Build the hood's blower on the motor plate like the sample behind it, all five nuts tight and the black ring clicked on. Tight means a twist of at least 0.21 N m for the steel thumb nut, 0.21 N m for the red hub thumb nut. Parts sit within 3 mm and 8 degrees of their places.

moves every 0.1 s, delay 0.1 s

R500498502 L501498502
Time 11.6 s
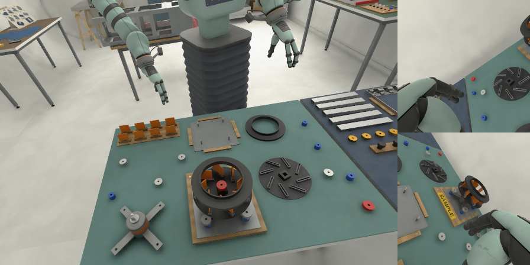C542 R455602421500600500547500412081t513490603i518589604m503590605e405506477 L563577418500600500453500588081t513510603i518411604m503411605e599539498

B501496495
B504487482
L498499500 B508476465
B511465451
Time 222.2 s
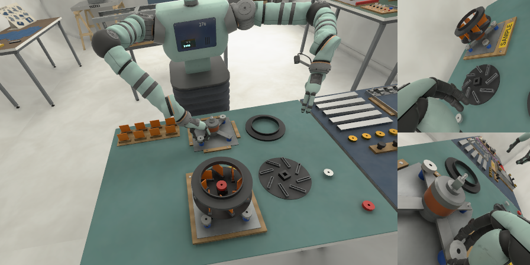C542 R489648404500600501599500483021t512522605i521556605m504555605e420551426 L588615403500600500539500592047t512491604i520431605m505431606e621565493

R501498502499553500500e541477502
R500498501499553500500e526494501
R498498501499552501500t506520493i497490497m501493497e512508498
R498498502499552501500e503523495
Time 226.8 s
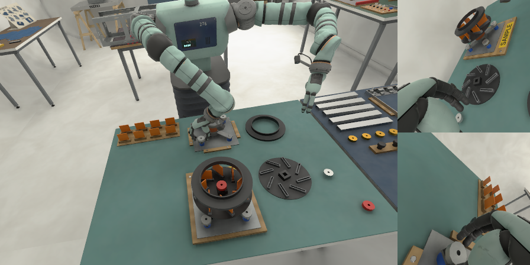C542 R489648405500600501400500509036t513515604i520564606m505564605e462560430 L588616403500600500539500592047t512491604i520431605m505431606e621565493

R498498501500448500500e488485496
R499499501500448500500
R499498500500449500500
R499498501500457500500
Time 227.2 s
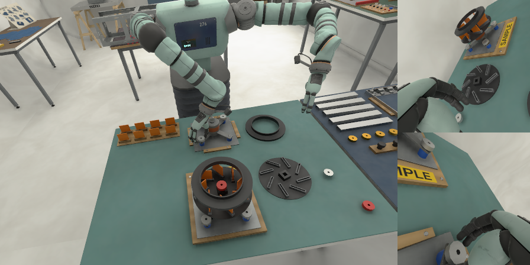C542 R489648404500600500424500435036t513515604i520564606m505564605e458551429 L588616403500600500539500592047t512491604i520431605m505431606e621565493

R499499502500469499500
R499499502500483499500
hold
hold
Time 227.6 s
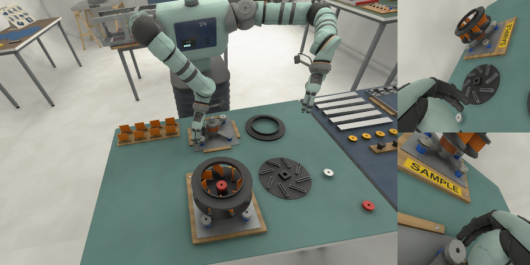C542 R489648405500600501455500411036t513515604i520564606m505564605e454546429 L588616403500600500539500592047t512491604i520431605m505431606e621565493

R499498500
R499498501500500500500
Rt500505500i500495500m500496500
R500499500i500494500m500495500
R501499500500501500500t500505500m500495500
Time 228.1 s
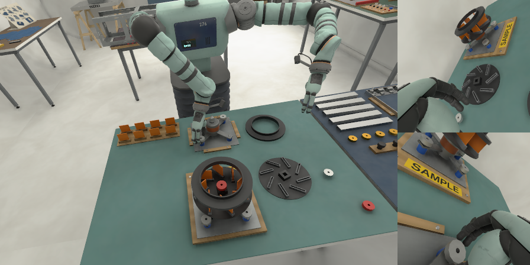C542 R489648405500600501455500411035t513516604i520563606m505563605e454546429 L588616403500600500539500592047t512491604i520431605m505431606e621565493

R500498501500502500500t499504500i500494500m500495500
R499498501500503500500t500504500i500494500m500495500
R499499501499504500500t500499500i500498500m500495500
R499499501499508500500t500502500i500497499m500499500
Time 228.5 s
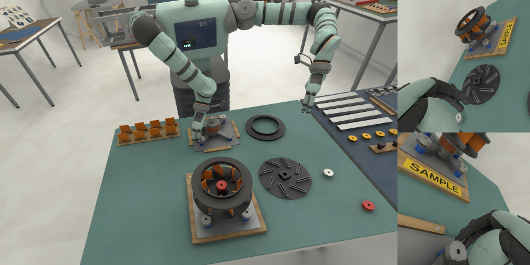C542 R489648405500600501453500412025t513520605i520557606m505557605e454546429 L588616403500600500539500592047t512491604i520431605m505431606e621565493

R499499501500513500500t501510498i500494498m500497499
R500499501500521500500t502517495i499490497m500494497
R499499501500532500500t503521494i498489497m500492497
R499498501500541499500m499492497
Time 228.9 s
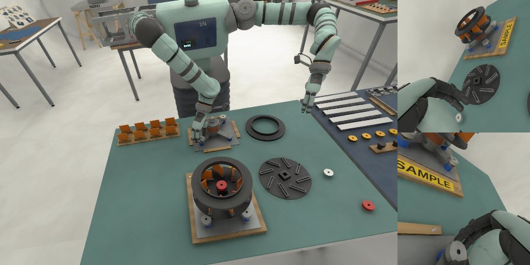C542 R489648405500600500436500423023t511521604i521556606m505556605e457548429 L588616403500600500539500592047t512491604i520431605m505431606e621565493

R499498500500546500500i498488497m499491497
R499498500500549500500
R499499501500549500500t504520494
R499499501500549500500
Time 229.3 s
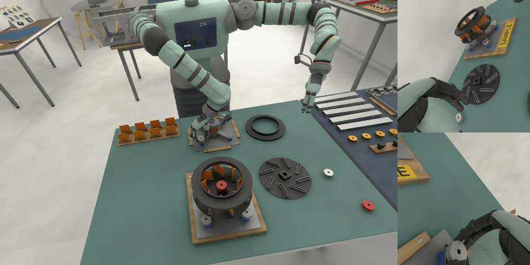C542 R489648405500600500402500481021t511522604i520555606m505556605e461556430 L588616403500600500539500592047t512491604i520431605m505431606e621565493

R499498501499549500500
R499499501499549500500
R499499501500549500500
R499498501500549499500
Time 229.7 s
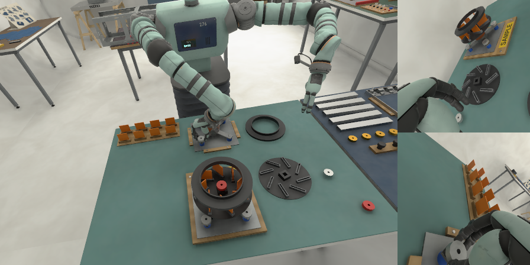C542 R489648405500600500415500553021t511522604i520556606m505555605e461566430 L588616403500600500539500592047t512491604i520431605m505431606e621565493

R498499501500549499500
R498499501500549500500
R498499501500549500500
R498499501499549500500e455510494
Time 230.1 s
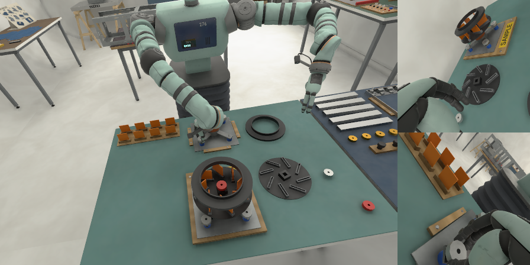C542 R490648405500600500475500597021t512522604i520556606m505555605e452572427 L588616403500600500539500592047t512491604i520431605m505431606e621565493

R498499501499549500500t504519494
R498499501500549499500
R498499501500549499500
R499499502499546500500
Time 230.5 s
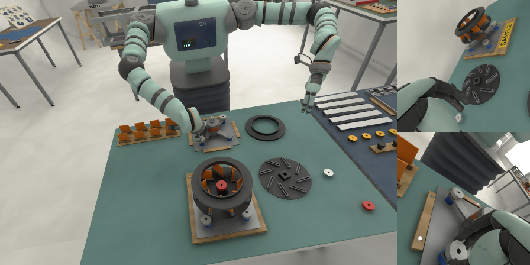C542 R490648404500600500547500588021t512522604i520556606m505555605e431575425 L588616403500600500539500592047t512491604i520431605m505431606e621565493

R499498502499536499500
R499498502500524499500
R499499502500512499500
hold
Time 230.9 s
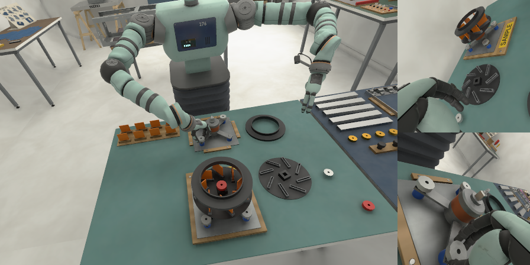C542 R489648404499600501587500550021t511522604i520555606m505555605e415576427 L588616403500600500539500592047t512491604i520431605m505431606e621565493

Rt506519494i498488496
hold
R499498502499502500500t507526490i497484494m500489495
R499498501499508500500t507531487i497482493m500486494
